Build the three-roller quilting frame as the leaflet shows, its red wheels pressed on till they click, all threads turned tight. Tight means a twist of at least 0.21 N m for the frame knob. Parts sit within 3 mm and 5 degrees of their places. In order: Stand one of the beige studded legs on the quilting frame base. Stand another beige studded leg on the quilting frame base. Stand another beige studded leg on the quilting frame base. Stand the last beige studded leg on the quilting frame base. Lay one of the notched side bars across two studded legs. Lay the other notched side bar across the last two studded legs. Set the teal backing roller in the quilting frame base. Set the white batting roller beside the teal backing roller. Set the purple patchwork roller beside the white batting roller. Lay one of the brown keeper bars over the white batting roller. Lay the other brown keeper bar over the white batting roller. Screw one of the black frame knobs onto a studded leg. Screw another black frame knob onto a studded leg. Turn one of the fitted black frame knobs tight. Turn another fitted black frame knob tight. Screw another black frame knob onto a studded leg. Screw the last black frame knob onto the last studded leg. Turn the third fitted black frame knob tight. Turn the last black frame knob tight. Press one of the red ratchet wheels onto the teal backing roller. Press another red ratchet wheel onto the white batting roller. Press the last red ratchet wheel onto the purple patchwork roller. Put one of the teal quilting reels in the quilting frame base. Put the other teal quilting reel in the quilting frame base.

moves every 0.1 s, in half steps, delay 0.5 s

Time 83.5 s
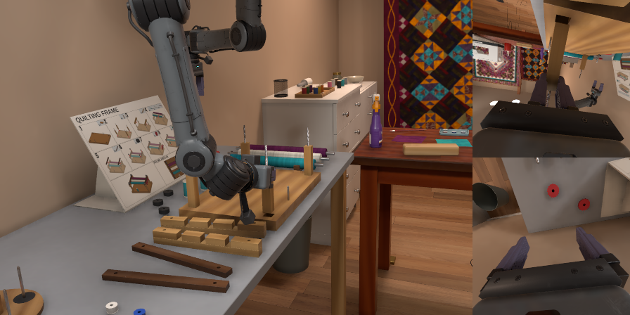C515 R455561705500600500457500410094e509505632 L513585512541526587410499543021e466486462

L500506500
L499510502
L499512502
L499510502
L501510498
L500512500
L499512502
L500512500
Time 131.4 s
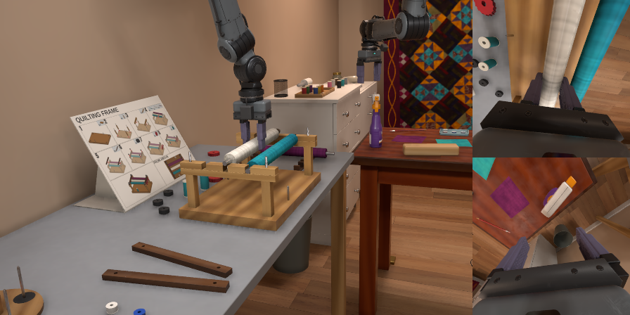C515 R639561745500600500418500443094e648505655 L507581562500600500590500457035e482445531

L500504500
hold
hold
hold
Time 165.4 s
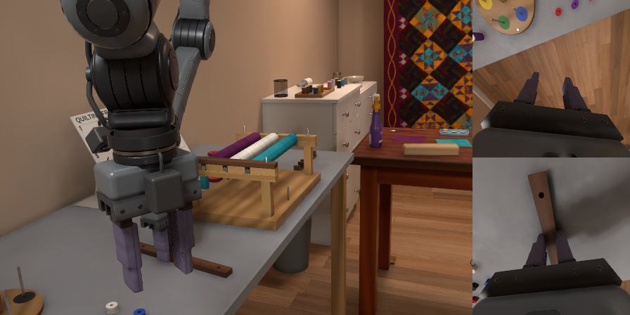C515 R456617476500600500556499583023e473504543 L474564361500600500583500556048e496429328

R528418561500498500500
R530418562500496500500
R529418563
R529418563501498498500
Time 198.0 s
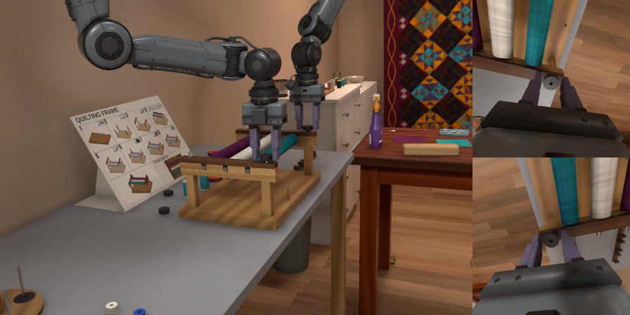C515 R549575588500600500409500542040e592442587 L512575512499600500594501467039e432503488

R500502500500402500500 L500500500502404501500
R500500500500402500500 L500500500502404501500
R500500500501402498500 L501500498500404500500
R500500500501402498500 L500500500500404500500
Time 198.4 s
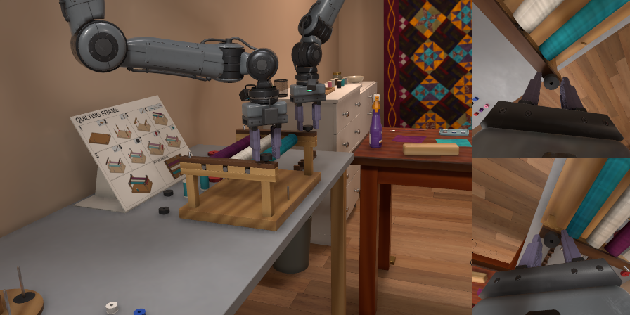C515 R549575588500600500404500473040e592442587 L512575512499600499593501538039e431504482

R500500500500404500500 L500500500502404501500
R500500500500404500500 L500500500502404501500
R500500500500402500500 L500500500500404500500
R501500498500402500500 L500500500500404500500
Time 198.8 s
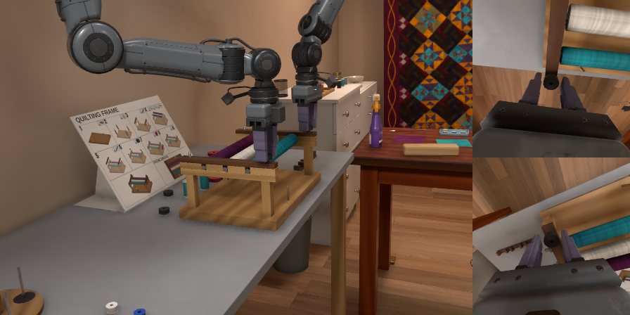C515 R549575588499600500449499414040e592441588 L512575512499600500542501591039e430505479

R502500501500402500500 L502500501502404501500e521498488
R500500500500402500500 L502498501502404501500
R500500500501404498500 L500498500500404500500
R497500501500404500500 L497500501500404500500
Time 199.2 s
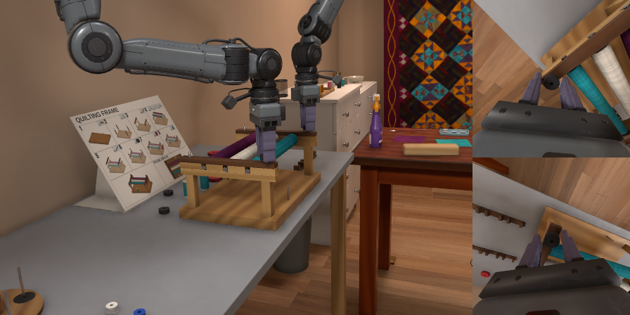C515 R549575588500600500521500402040e592441588 L512575512500600500468500595039e431505476

R498500499500402500500 L500500500502404501500
R503500499500424500500 L502500501502426501500
R500500500500464500500 L501500498500466500500
hold
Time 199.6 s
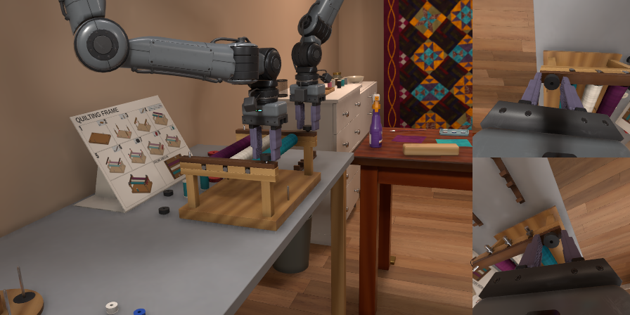C515 R549575588500600500583500444040e591441589 L513575512500600500412500548039e435504474

hold
hold
R500500500500502500461 L502500501500500500461
hold
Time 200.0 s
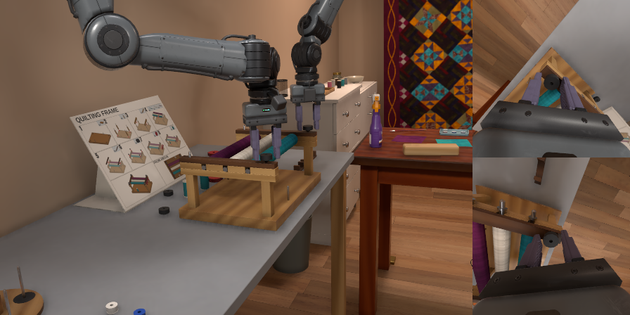C515 R549575588500600500600500508040e591441589 L513574512501600500402501481039e441503471

R502500501500500500500
hold
hold
hold
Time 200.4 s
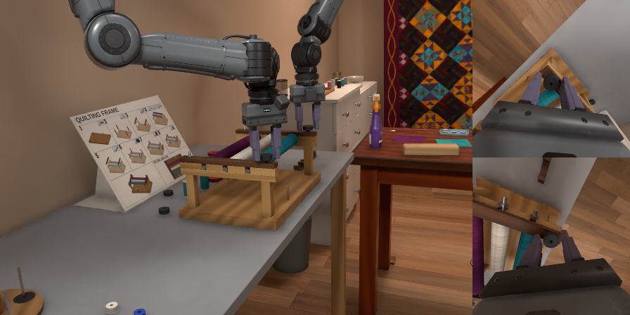C515 R549575588500600500599500512040e591441589 L512575512500600500402500478039e441503470

R500500500500522500500 L500500500500522500500
R500500500500562500500 L500500500500562500500
R500500500500590500500 L500500500500590500500
R500500500500596500500 L500500500500598500500
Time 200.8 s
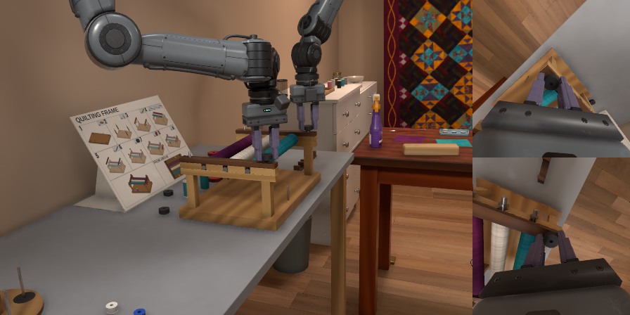C515 R549575588500600500599500512029e591441589 L512575512500600500402500478029e441503470

R500500500500598500500 L500500500500598500500
R500500500500598500500 L500500500500596500500
R500500500500598500500 L499500502500596500500
R500500500500598500500e498498504 L500500500500596500500
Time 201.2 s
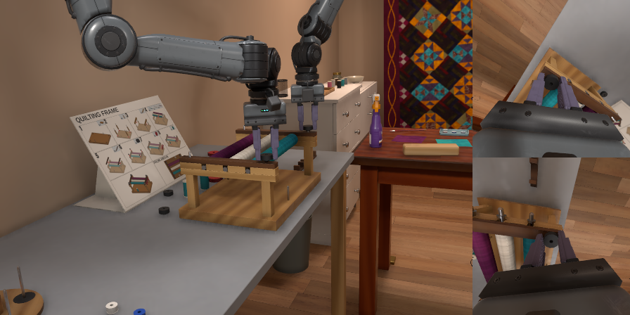C515 R549575588500600500598500480029e591441589 L512575512500600500400500509029e439503472

R500500500500598500500 L500500500500596500500
R500500500500596500500 L500500500500596500500
R501500498500596500500 L500500500500596500500
R500500500500598500500 L500500500500598500500
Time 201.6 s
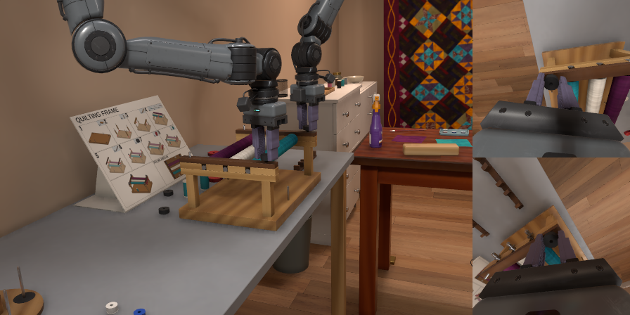C515 R549575588500600500558500419029e591441588 L512575512500600500434500575029e433505475

R500500500500598500500 L502500501500598500500
R500500500500598500500 L502500501500596500500
R500500500500598500500 L500500500498596499500
R500500500500598500500 L500500500498596499500
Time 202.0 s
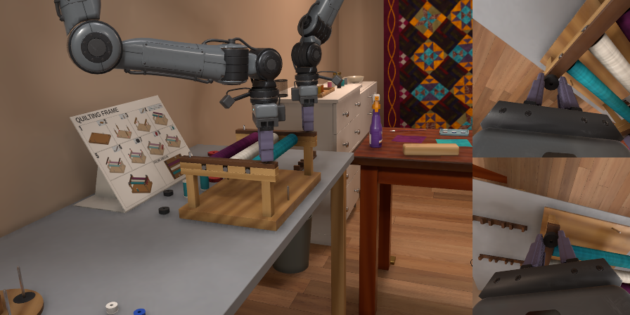C515 R549575588500600500487500401029e591441589 L512575512499600500503500600029e430505477

R500500500499598502500 L500500500500596500500
R500500500499598502500 L500500500498596499500
R500500500500598500500 L500500500498598499500
R500500500500598500500 L500502500500596500500e506496523
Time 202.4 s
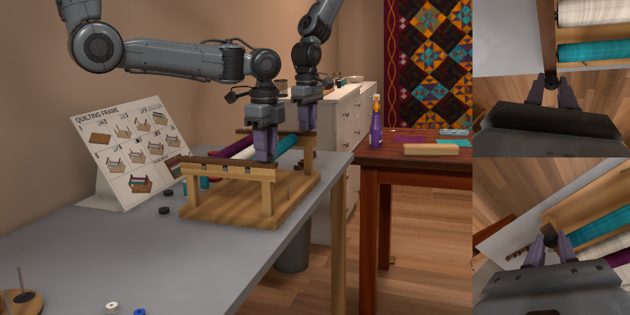C515 R549575588500600500422500437029e592442588 L512575512499600500571501570029e430505480

R500500500500574500500 L500500500500574500500
R501500498500534500500 L501500498498534499500
hold
R500500500500502500500 L501500498500500500500
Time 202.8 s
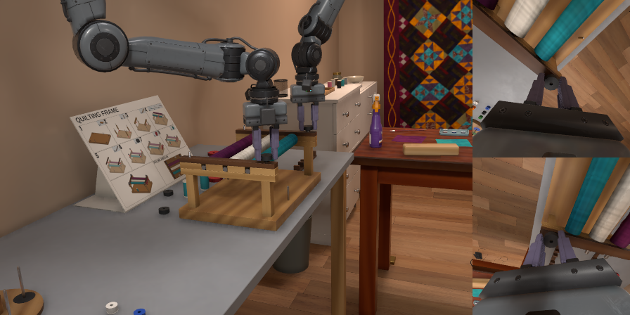C515 R549575588500600500400500507029e592442587 L512575512499600500600501503029e431504485

hold
hold
R500500500500500500510 L500500500498500499510
hold
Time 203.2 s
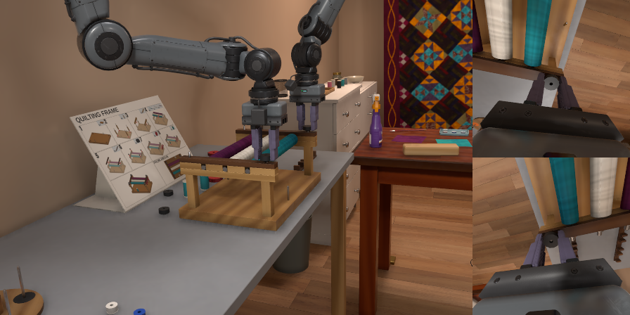C515 R549575588500600500413500549029e592442587 L512575512499600500592501460029e432503488

hold
L501500498500500500500
hold
hold
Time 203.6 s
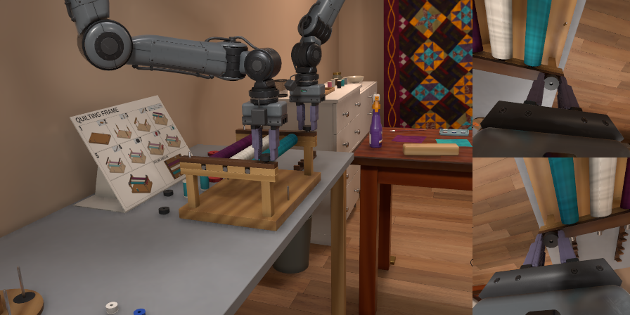C515 R549575588500600500413500549029e592442587 L512575512499600500592501460029e432503489

R500500500500476500500 L499500502500478500500
R500500500500436500500 L499500502500438500500
R501500498500412500500 L501500498500410500500
R501500498500404500500 L501500498500402500500
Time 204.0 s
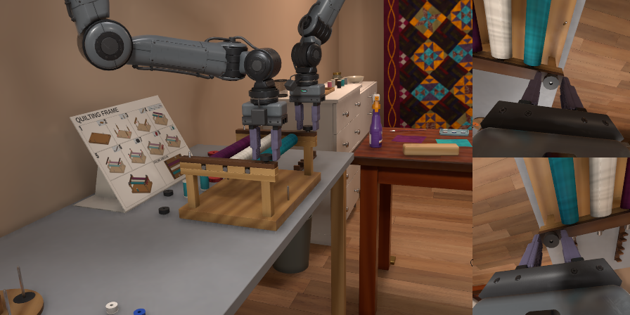C515 R549575588500600500413500549039e592442587 L512575512499600500592501460039e432503488

R500500500500402500500 L500500500502402501500
R499500502500402500500 L500500500502404501500
R500500500500402500500 L500500500501404498500
R500500500500402500500 L500500500500404500500
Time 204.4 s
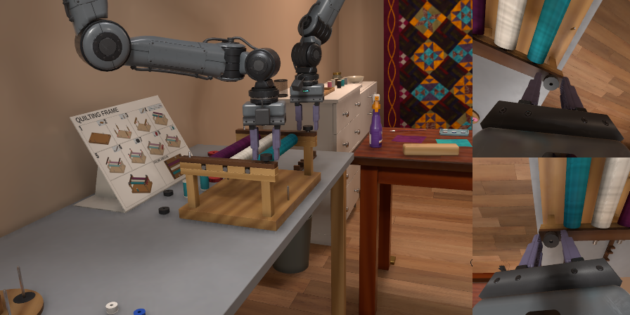C515 R549575588500600500402500519039e592442587 L512575512499600500600501491039e432504486

R500500500500402500500 L498500499502404501500
R502500501501404498500 L500500500502404501500
R500500500501404498500 L500500500500404500500
R498500499500402500500 L500500500500404500500
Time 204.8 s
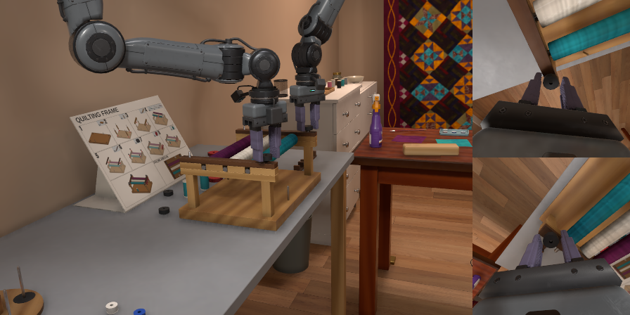C515 R549575588500600500415499447039e592442588 L513575512500600499578501562039e430505481

R500500500500402500500 L500500500502404501500
R502500501500402500500 L500502500502404501500
R500500500500402500500 L502500501500404500500
R500500500500402500500 L502500501500402500500
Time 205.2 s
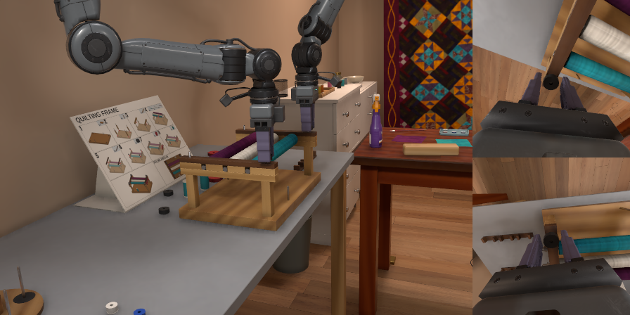C515 R549575588500600500474500403039e592442588 L512575512500600500515501599039e430505478

R501500498500404500500 L500500500500402500500e524496487
R500500500501404498500 L500500500500404500500
R500500500500402500500 L500500500502404501500
R500500500500402500500 L499500502502404501500
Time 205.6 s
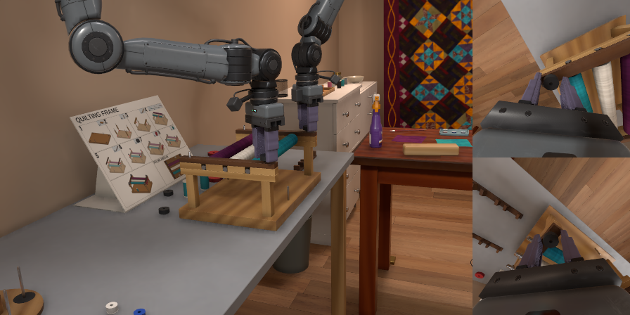C515 R549575588500600500548500412039e591442588 L512575512500600500443500582039e431505476

R500500500500424500500 L500500500500426500500
R497500501500464500500 L501500498500466500500
hold
hold
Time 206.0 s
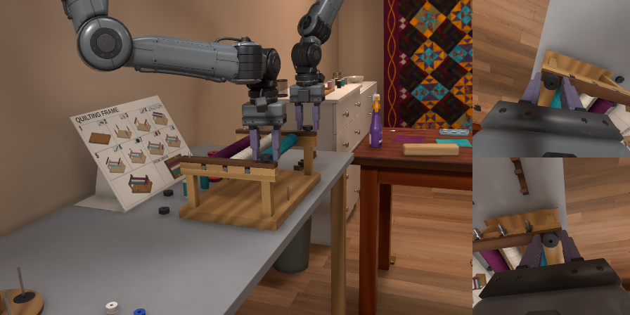C515 R549575588500600500595500468039e591441589 L512575512500600499402501521039e436504472

hold
R501500498500500500461 L500500500499500502461
hold
hold
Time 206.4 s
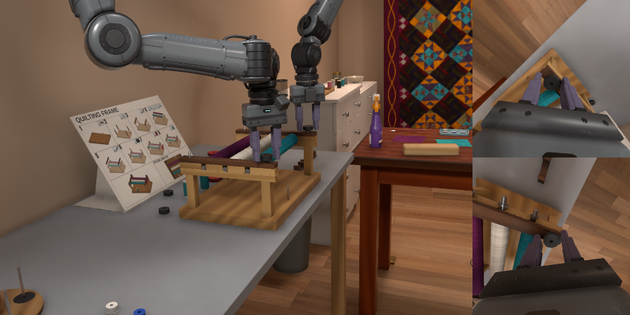C515 R549575588500600500599500512039e591441589 L512575512500600500403501477039e441503470

hold
hold
hold
R500500500500524500500 L500500500501524498500
R500500500500564500500 L500500500501564498500
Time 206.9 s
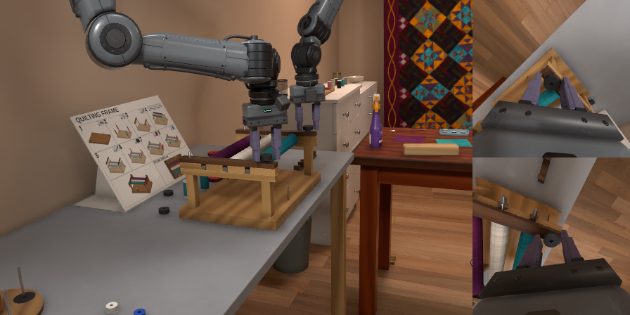C515 R549575588500600500599500512039e591441589 L512575512500600500403500477039e441503471

R500500500500588500500 L500500500500590500500
R500500500500596500500 L502500501500596500500
R502500501500598500500 L500500500500596500500
R502500501500598500500 L500500500498596499500
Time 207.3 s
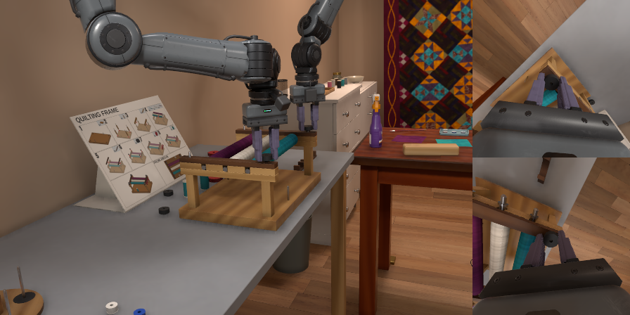C515 R549575588500600500599500512029e591441589 L512575512500600500403500477028e441503471

R502500501500598500500 L500500500498598499500
R500500500500598500500e498498504 L500500500500598500500
R500500500500598500500 L500500500500596500500
R500500500500598500500 L500500500498596499500
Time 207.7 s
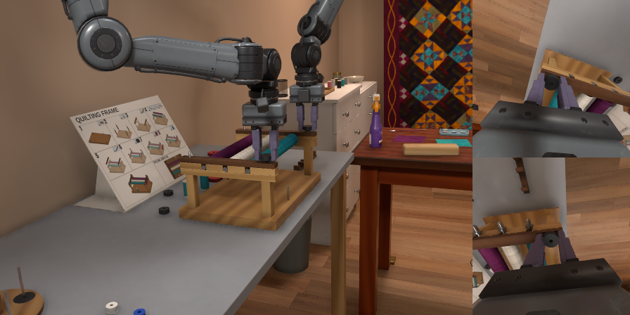C515 R549575588500600500589500454029e591442589 L512575512500600500407500537028e436504474

R503500499500598500500 L500500500498596499500
R503500499500598500500 L500500500500596500500
R501500498500598500500 L500500500500596500500
R500500500500596500500 L500500500498596499500
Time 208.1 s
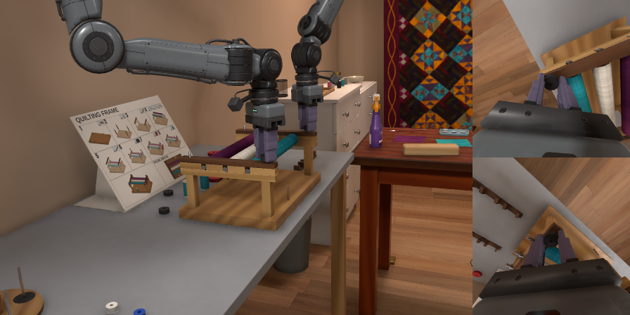C515 R549575588500600500533500406029e591442589 L512575512499600500458500591028e431505476

R500500500500596500500 L502500501498598499500
R501500498500598500500 L501500498500598500500
R501500498500598500500 L501500498500596500500
R500500500500598500500 L500500500499596502500
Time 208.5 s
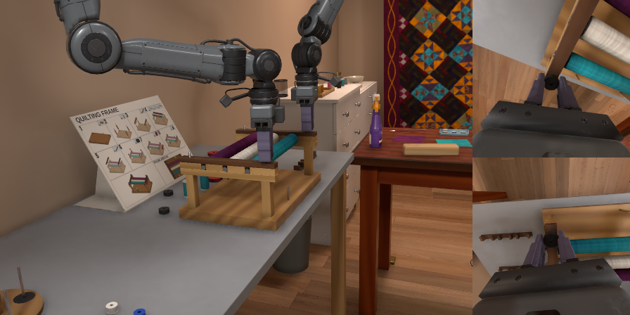C515 R549575588500600500459500409029e591442588 L512575512500600500531500595028e430505479

R500500500500598500500 L500500500499596502500e509496518
R500500500499598502500 L500500500500596500500
R501500498500576500500 L500500500500574500500
R500500500500536500500 L500500500497534501500
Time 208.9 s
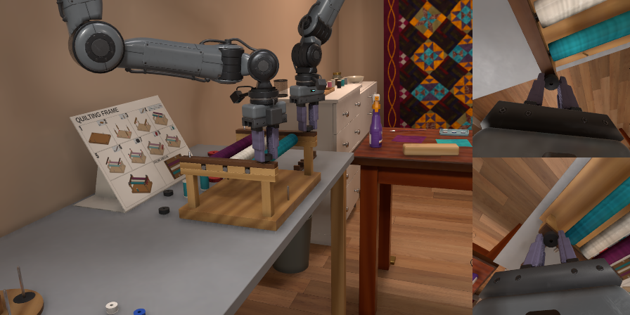C515 R549575588500600500408500461029e592442588 L512575512500600500588500548028e430504483

hold
L500500500500500500500
L500500500
hold
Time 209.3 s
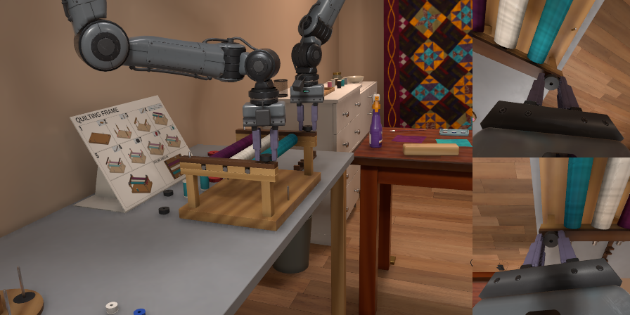C515 R549575588500600500406500535029e592442587 L512575512500600501597500475028e431504488

R500500500500500500510 L500500500500500500511
hold
hold
hold
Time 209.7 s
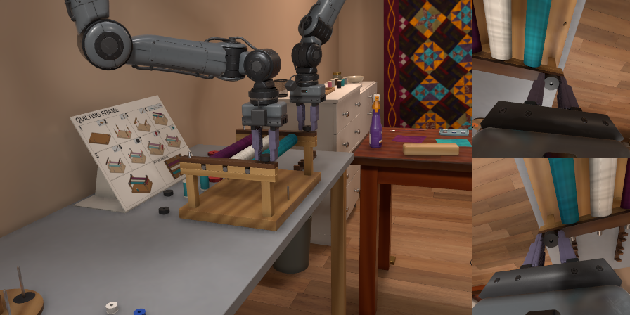C515 R549575588500600500413500549029e592442587 L512575512500600500592500461028e432503489

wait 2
R500500500500476500500 L500500500500478500500
R500500500498434499500 L500500500500438500500
R501500498498408499500 L501500498500410500500
R500500500500400500500 L501500498500402500500
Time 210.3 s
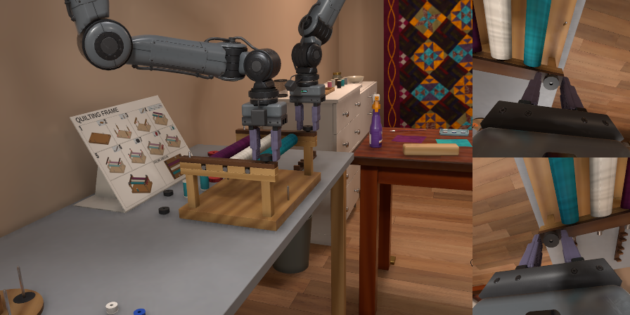C515 R549575588500600500413500549039e592442587 L512575512500600500592500460039e432503489

R500500500500398500500 L500500500502402501500
R500500500500398500500 L498500499502404501500
R500500500500398500500 L500500500500404500500
R500500500500398500500 L500500500500404500500
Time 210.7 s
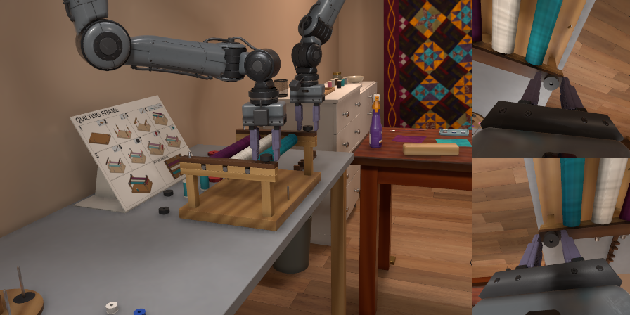C515 R549575588500600500404500527039e592442587 L512575512500600500598500482039e432504487

R500500500500398500500 L500500500502404501500
R500500500500398500500 L501500498502404501500
R502500501500398500500 L502500501500404500500
R500500500500398500500 L500500500500404500500
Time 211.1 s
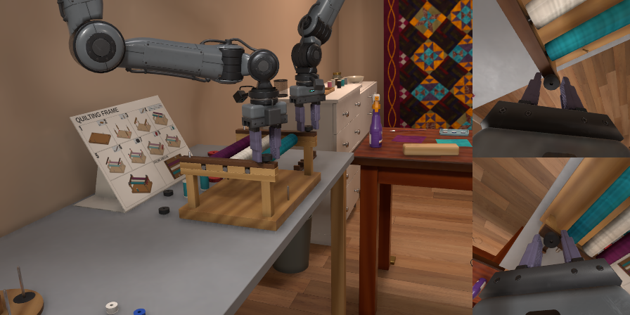C515 R549575588500600500412500452039e592442587 L512575512499600500584501554039e430504481

R500500500500398500500 L500500500502404501500
R500500500500398500500 L500500500502404501500
R500500500500400500500 L502500501500404500500
R500500500500400500500 L502500501500404500500
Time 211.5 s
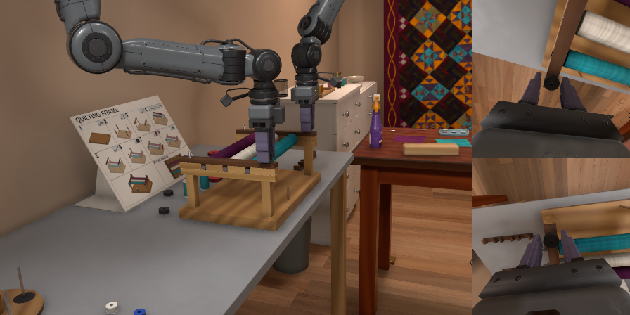C515 R549575588500600499473499404039e592442588 L512575512499600500524500597039e430505478

R500500500500422500500 L500500500502404501500
R499500502502462501500 L500500500502404501500e527496487
R500500500 L500500500500402500500
L501500498500402500500
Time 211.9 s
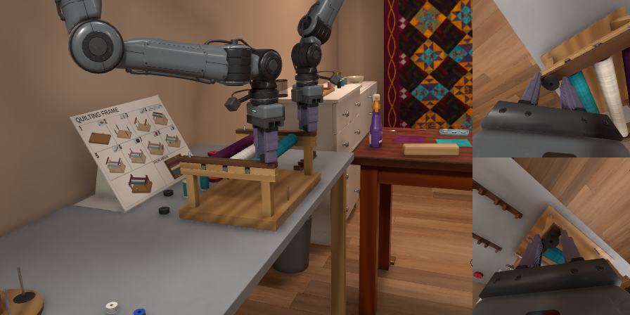C515 R549575588500600499549500413039e591442589 L512575512500600500451500587039e432505476

L499498502502426501500
L497500501502466501500
L500500500
hold
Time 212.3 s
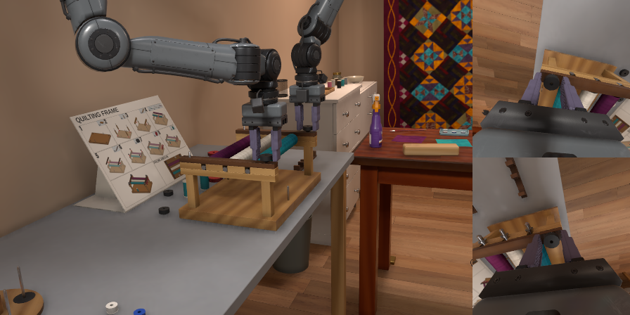C515 R549575588500600500587500451039e591442589 L512575512500600500405500531039e436504473

hold
R500500500500500500461 L500500500500502500461
hold
hold
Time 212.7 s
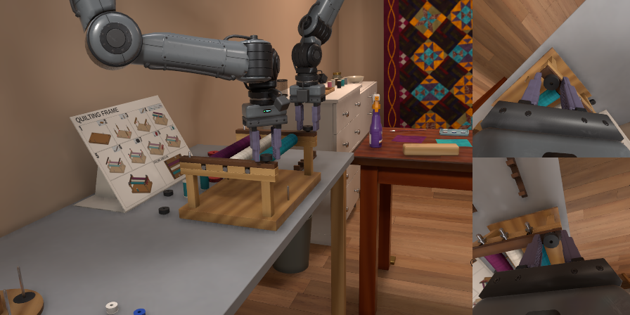C515 R549575588500600500587500451039e591441589 L512575512500600500403500477039e441503470

hold
hold
hold
hold
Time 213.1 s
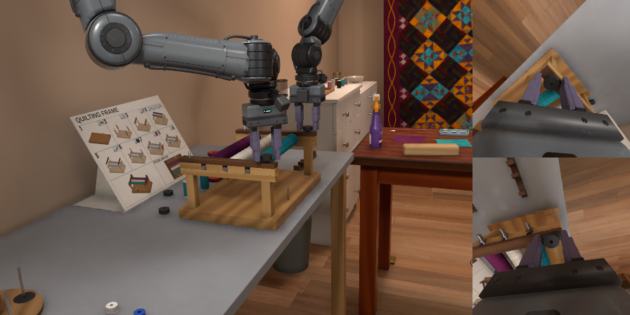C515 R549575588500600500587500451039e591441589 L512575512500600501402500478039e441503470

hold
R500500500500524500500 L500500500500522500500
R500500500500566500500 L500500500500562500500
R500500500500592500500 L500500500498590499500
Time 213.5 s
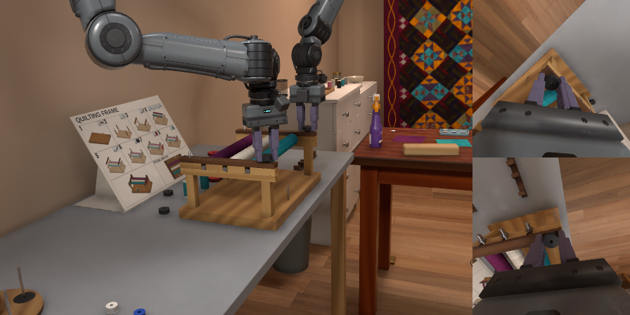C515 R549575588500600500587500451029e591441589 L512575512500600501402500478027e441503470

R500500500500600500500 L500500500500596500500
R500500500500602500500 L500500500500596500500
R500500500500602500500 L500500500500598500500
R500500500500602500500 L500500500500598500500
R500500500500602500500 L500500500500596500500
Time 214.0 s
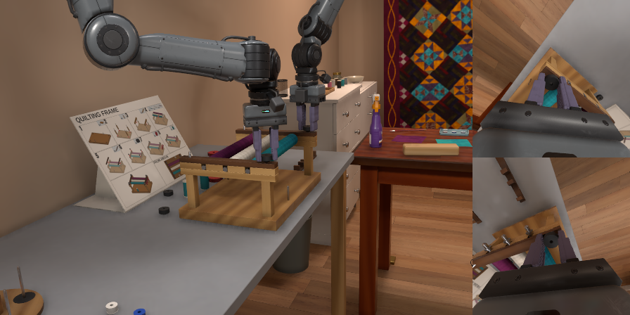C515 R549575588500600500573500432029e591442589 L512575512500600501400500500027e439503471

R500500500500602500500e498498504 L500500500500596500500
R500500500499602502500 L500500500500596500500
R500500500499602502500 L500500500500596500500
R500500500500602500500 L500500500500596500500
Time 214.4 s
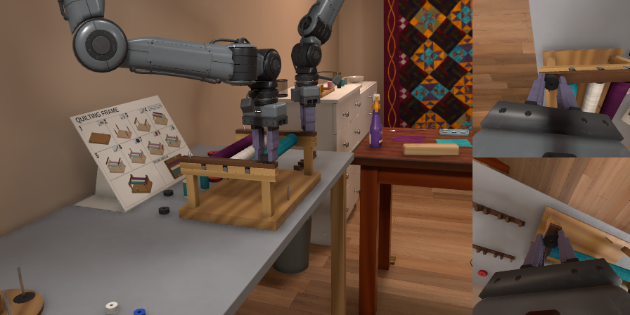C515 R549575588500600500505500400029e592442588 L512575512500600500428500569027e433504474

R500500500500602500500 L500500500500596500500
R500500500499602502500 L502500501500596500500
R500500500499602502500 L502500501500598500500
R500500500500602500500 L500500500500598500500
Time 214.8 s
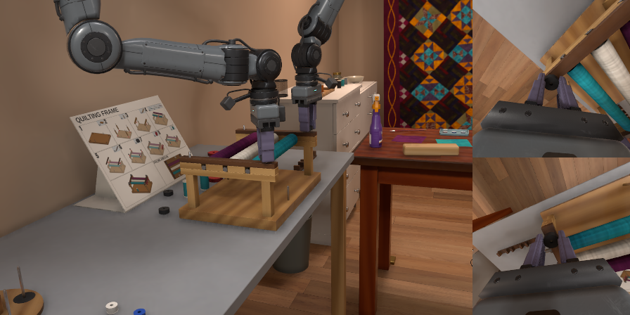C515 R549575588500600500432500426029e592442588 L512575512500600500494500600027e430505477

R500500500500578500500 L500502500500596500500
R500500500500536500500 L500502500500596500500
L500502500500596500500e507498521
L500502500500596500500
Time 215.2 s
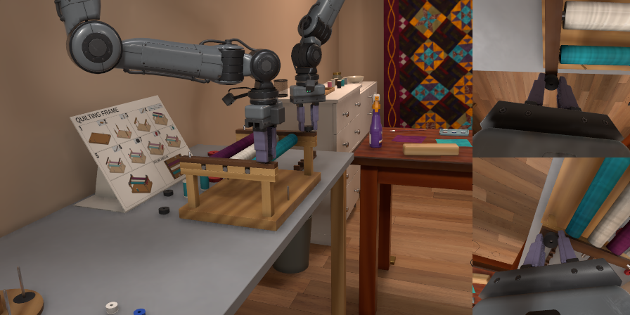C515 R549575588500600500400500496029e592442587 L512575512500600500564500577027e430505480

L500502500500574500500
L500502500498534499500
L500500500500508500500
hold
